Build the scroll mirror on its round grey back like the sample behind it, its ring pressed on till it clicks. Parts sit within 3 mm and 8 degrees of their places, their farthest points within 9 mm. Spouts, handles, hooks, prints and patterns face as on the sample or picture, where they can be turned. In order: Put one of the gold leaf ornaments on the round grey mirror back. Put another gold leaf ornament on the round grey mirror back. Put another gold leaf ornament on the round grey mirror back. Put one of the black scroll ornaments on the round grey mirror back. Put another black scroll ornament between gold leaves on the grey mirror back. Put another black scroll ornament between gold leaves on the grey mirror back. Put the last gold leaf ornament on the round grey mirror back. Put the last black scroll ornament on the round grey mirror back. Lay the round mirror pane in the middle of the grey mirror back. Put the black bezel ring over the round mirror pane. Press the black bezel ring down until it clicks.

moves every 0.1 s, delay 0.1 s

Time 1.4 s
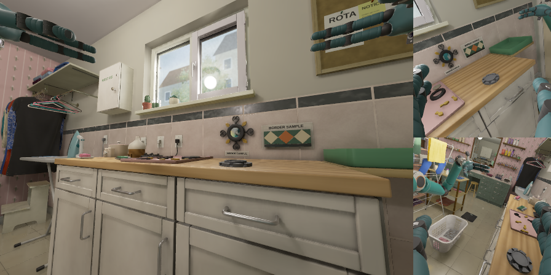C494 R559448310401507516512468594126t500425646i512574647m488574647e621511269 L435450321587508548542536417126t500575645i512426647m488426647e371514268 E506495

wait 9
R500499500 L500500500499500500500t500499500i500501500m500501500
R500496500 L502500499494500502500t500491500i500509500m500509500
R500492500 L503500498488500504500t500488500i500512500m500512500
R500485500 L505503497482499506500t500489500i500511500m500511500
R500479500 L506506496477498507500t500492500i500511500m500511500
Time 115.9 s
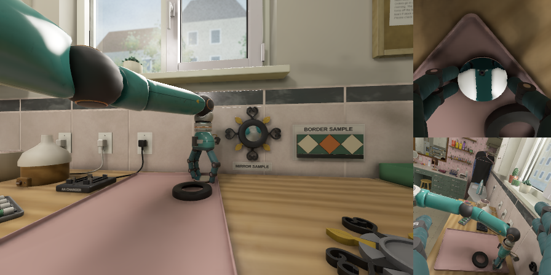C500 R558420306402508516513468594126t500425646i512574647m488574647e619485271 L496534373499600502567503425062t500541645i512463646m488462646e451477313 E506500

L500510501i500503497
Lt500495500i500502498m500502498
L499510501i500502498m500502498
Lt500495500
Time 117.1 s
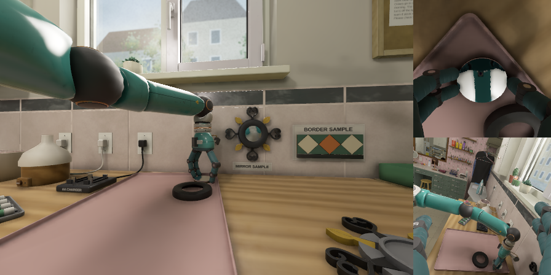C500 R558420306402508516513468594126t500425646i512574647m488574647e619485271 L497534373500600501567501425059t500540644i512464641m488464640e451478313 E506500

L500493500502500502500
L505481493504500501500i500501499
L511471484506500498500m500501500
L517476476509500496500t500498500i500501500m500502500
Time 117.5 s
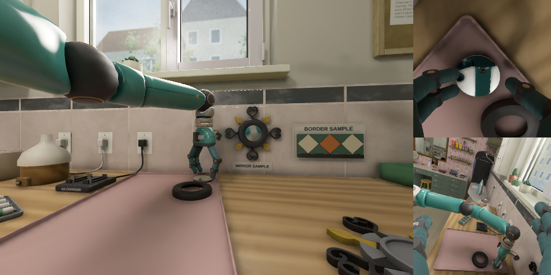C500 R558420306402508516513468594126t500425646i512574647m488574647e619485271 L499527370501600506567504425056t500538644i512465640m488464640e445474313 E506500

L520486472510500495500t500501494i500501493m500502493
L514494481506500496500
L505498494502500498500t500500492i500501493m500501493
Lt500498494i500503496m500503496
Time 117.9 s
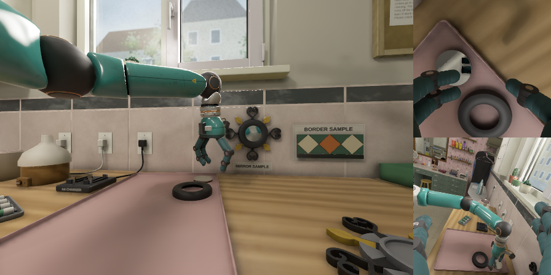C500 R558420306402508516513468594126t500425646i512574647m488574647e619485271 L505523362506598517567508426054t500538638i512467633m488467633e437473314 E506500

Li500504497m500504497
L500500500500500500500t500498496i500504499m500504499
Lt500497496i500505500m500505500
Lt500496497i500505500m500505500
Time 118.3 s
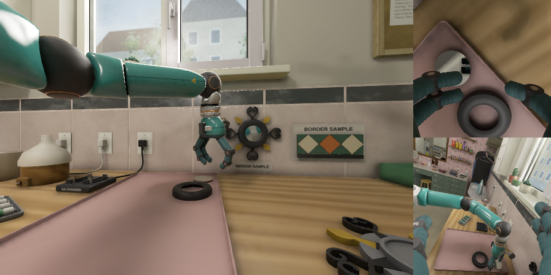C500 R558420306402508516513468594126t500425646i512574647m488574647e619485271 L505523362506598517567508426046t500534631i512472631m488472631e437473314 E506500

R500500500 Lt500496498i500505500m500505500
Lt500496500i500505500m500505500
Lt500496500i500505500m500505500
Lt500494500i500505500m500505500
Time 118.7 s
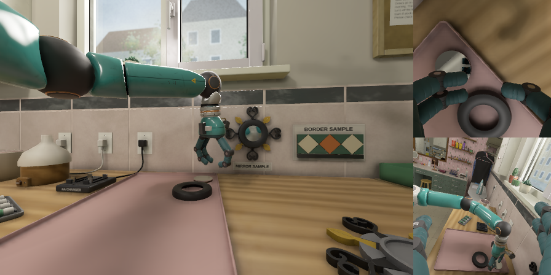C500 R558420306402508516513468594126t500425646i512574647m488574647e619485271 L505523362506598517567508426035t500529630i512478631m488478631e437473314 E506500

Lt500495500i500505500m500505500
Lt500495500i500505500m500505500
Lt500496500i500505500m500505500
Lt500496500i500505500m500505500
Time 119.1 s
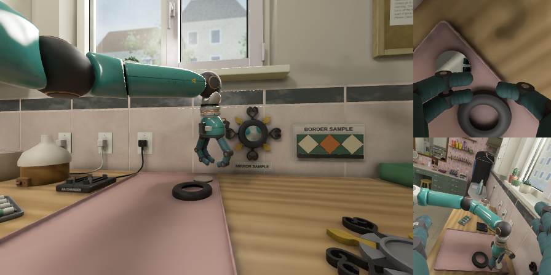C500 R558420306402508516513468594126t500425646i512574647m488574647e619485271 L505523362506598517567508426023t500523630i512483631m488484631e437473314 E506500

Lt500495500i500505500m500505500
Lt500495500i500505500m500505500
Lt500495500i500505500m500505500
Lt500495500i500505500m500505500
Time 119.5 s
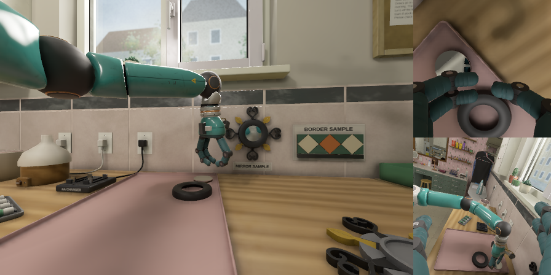C500 R558420306402508516513468594126t500425646i512574647m488574647e619485271 L505523362506598517567508426011t500518630i512489631m488489631e437473314 E506500

Lt500495500i500505500m500505500
Lt500495500i500505500m500505500
Lt500500499i500496500m500495500
L498501502t500510500i500485500m500485500
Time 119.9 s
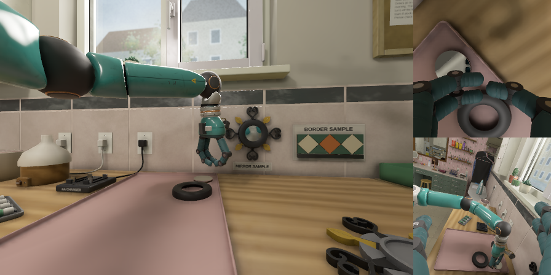C500 R558420306402508516513468594126t500425646i512574647m488574647e619485271 L505523362506598517567508426002t500513630i512493631m488493631e437473314 E506500

L495503505t500518500i500478500m500481500
L492506510t500521505i500473508m500473508
L490508513t500519510i500481510m500480510
L489508514499500501500t500513510i500489508
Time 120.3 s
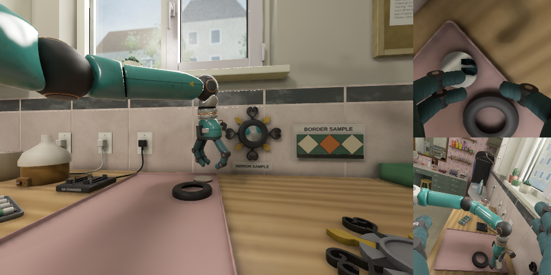C500 R558420306402508516513468594126t500425646i512574647m488574647e619485271 L501526367506599516567508426057t500538637i512464639m488464639e437474314 E506500

L489508514i500493505m500493505
L491507512
L492506510
L494504507
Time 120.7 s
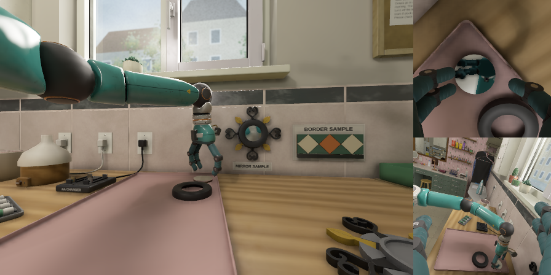C500 R558420306402508516513468594126t500425646i512574647m488574647e619485271 L497528371505599516567508426066t500542642i512459643m488459643e437476314 E506500

L496503505
L497502503
hold
hold
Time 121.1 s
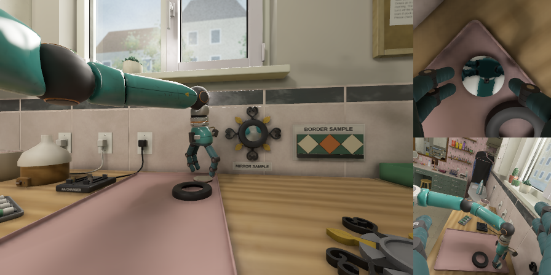C500 R558420306402508516513468594126t500425646i512574647m488574647e619485271 L496529373505599516567508426066t500542641i512459643m488459643e437476314 E506500

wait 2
L500500501499500501500t500501500
L501500501496500502500
L502501500495501502500
L502502500495501502500
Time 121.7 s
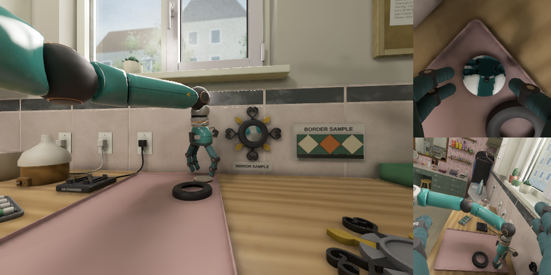C500 R558420306402508516513468594126t500425646i512574647m488574647e619485271 L496529373503599512567507426066t500542641i512459643m488459643e441476314 E506500

L500502500494500503500
L500503500494500503500
L501504500495500502500
L501505500497500501500
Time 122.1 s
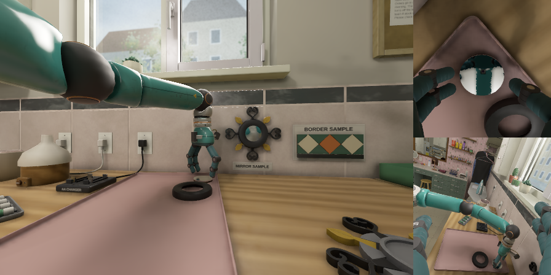C500 R558420306402508516513468594126t500425646i512574647m488574647e619485271 L496530373500600504566503425067t500542641i512459643m488459643e450476313 E506500

L500505500499500501500
L500505500
L500505500
L500506500
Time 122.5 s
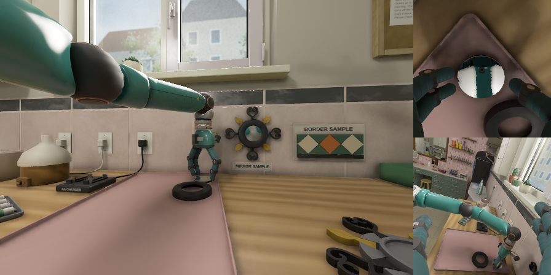C500 R558420306402508516513468594126t500425646i512574647m488574647e619485271 L496533373499600502566502425067t500542641i512459643m488459643e451477313 E506500

L500506500
L500505500
L500504500
L500500500
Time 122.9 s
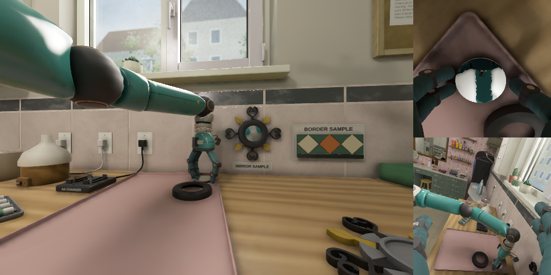C500 R558420306402508516513468594126t500425646i512574647m488574647e619485271 L496534373498600502566503425066t500542641i512459643m488459643e451478313 E506500

hold
Lm500499500
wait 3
L499502500t500497497i500505493m500505493
L499504500t500495493
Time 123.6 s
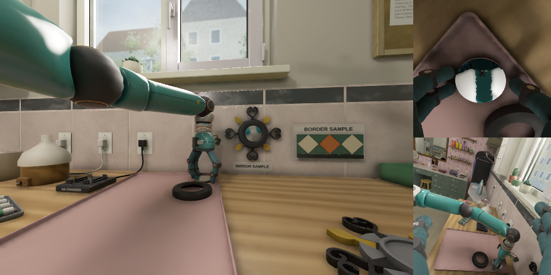C500 R558420306402508516513468594126t500425646i512574647m488574647e619485271 L496535373499600502566502425065t500542641i512460641m488460641e451478313 E506500

L499504500t500495494i500505493m500505493
L500502500i500505493m500504493
Lt500500504i500501501m500501501
Lt500498504i500501502m500501502
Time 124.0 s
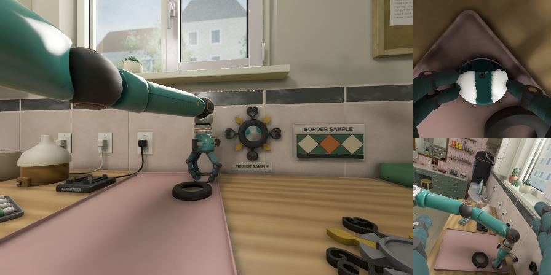C500 R558420306402508516513468594126t500425646i512574647m488574647e619485271 L496535373499600502566502425056t500539636i512466633m488466633e451478313 E506500

Lt500497503i500501503
L500502500500499500500t500495499i500503499m500503499
Lt500495498i500503498m500503498
Lt500496497m500503498
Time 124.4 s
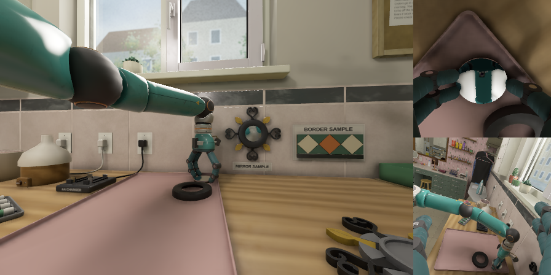C500 R558420306402508516513468594126t500425646i512574647m488574647e619485271 L496535373499600502567502426055t500537638i512466635m488466635e450478313 E506500

Lt500495497i500503498
Li500504498m500503498
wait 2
Lt500498500i500502500m500501500
Lt500499500i500500501m500500501
Lt500500502i500498503m500498503
Lt500502505i500497505m500497505
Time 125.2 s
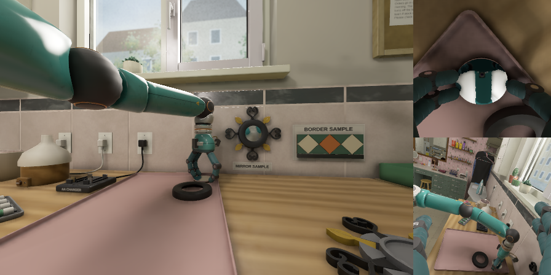C500 R558420306402508516513468594126t500425646i512574647m488574647e619485271 L496535373499600502567503426056t500538637i512465635m488465634e450478313 E506500

Lt500504506i500496506m500497506
Lt500506508i500493510m500493510
Lt500507506i500495507
L500505500t500508504m500497504
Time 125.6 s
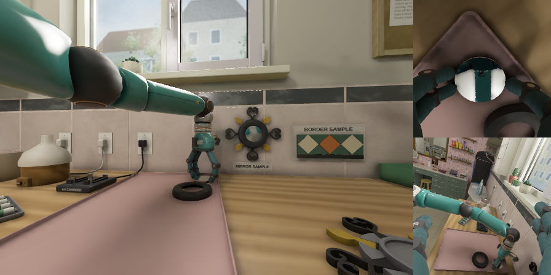C500 R558420306402508516513468594126t500425646i512574647m488574647e619485271 L496534373499600502567502426064t500537643i512457645m488457645e451477313 E506500

Lt500508502
Lt500518502
Lt500511501
Lt500504499
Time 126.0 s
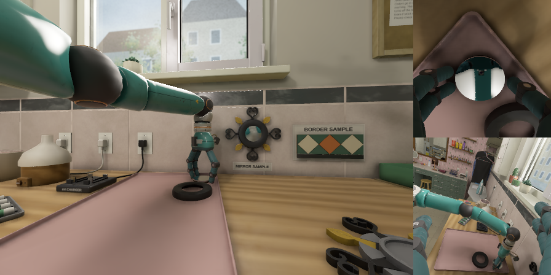C500 R558420306402508516513468594126t500425646i512574647m488574647e619485271 L496534373500600502567501426071t500545646i512457645m488458645e451477313 E506500

Lt500497500i500503500m500502500
Lt500493500i500506500m500505500
Lt500493500m500506500
L500506501t500495500i500504500m500504500
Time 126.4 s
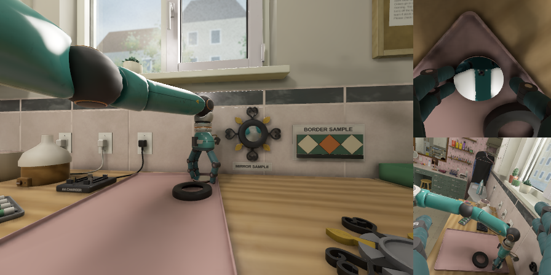C500 R558420306402508516513468594126t500425646i512574647m488574647e619485271 L496534373499600502567502426067t500543645i512459645m488459645e451477313 E506500

L500504501t500497500i500502500m500501500
L500502501t500498500i500501500
L499497501t500499500i500499500m500499500
L500491501
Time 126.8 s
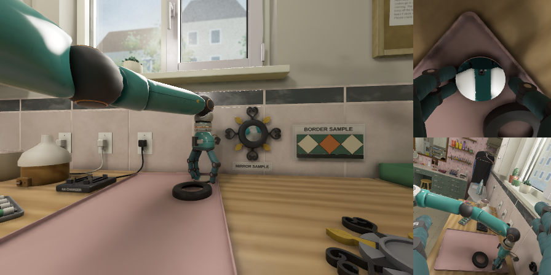C500 R558420306402508516513468594126t500425646i512574647m488574647e619485271 L496533373499600502567502426065t500542645i512460645m488460645e451477313 E506500

L500486500t500502499i500497500m500497500
L500485499
L500489500
Lt500501500
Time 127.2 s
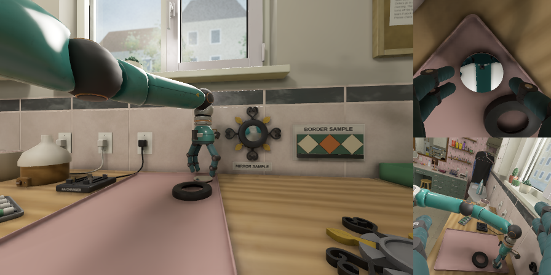C500 R558420306402508516513468594126t500425646i512574647m488574647e619485271 L496528373499600502567503426069t500543644i512458645m488458645e451474313 E506500

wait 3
Lt500505502i500495502m500495502
L500500500t500515504i500490503m500487503
Lt500524502i500478502m500476502
Lt500524499i500478500m500476500
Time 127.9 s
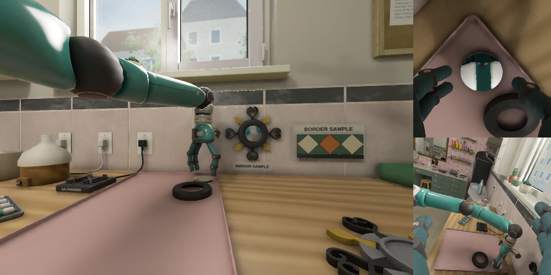C500 R558420306402508516513468594126t500425646i512574647m488574647e619485271 L496528373499600502567502426088t500554647i512449648m488448648e451474313 E506500

Lt500514499m500486499
Li500492499m500492499
Lt500503500i500494499m500496499
Lt500503499
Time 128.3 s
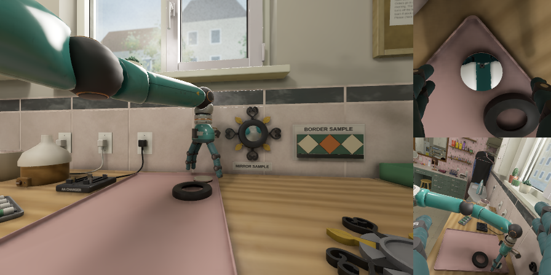C500 R558420306402508516513468594126t500425646i512574647m488574647e619485271 L496528373499600502567502426126t500573646i512430647m488428647e451474313 E506500

Lt500497499i500504500m500504500
L500501500t500489499i500512500m500512500
L500502500t500488500i500511500m500512500
L500503500t500490499i500510499m500511499
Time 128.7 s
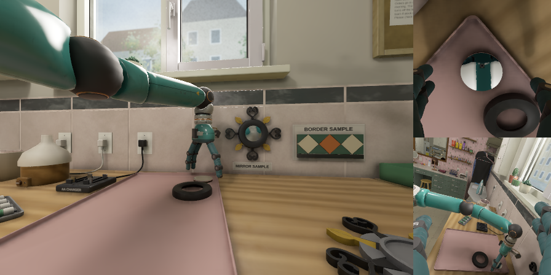C500 R558420306402508516513468594126t500425646i512574647m488574647e619485271 L496528373499600502567502426114t500567646i512436647m488435647e451474313 E506500

L500503500t500493500i500511500m500511500
L500503500t500494500i500511500m500511500
L500503500t500494500i500512500m500512500
Lt500493500i500510500m500504500
